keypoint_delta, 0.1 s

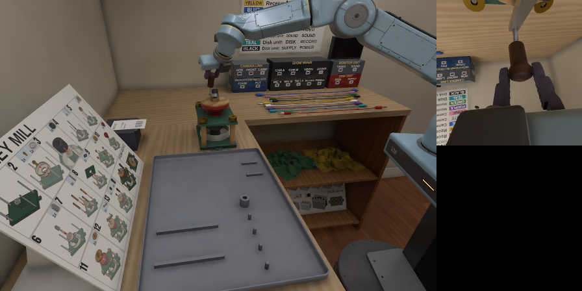R -9 235 924, -28 80 54, -88 0 -47, 30. Camera 451, 0 50 86, 100 0 0

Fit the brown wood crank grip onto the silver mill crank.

R500506498495495503503495507
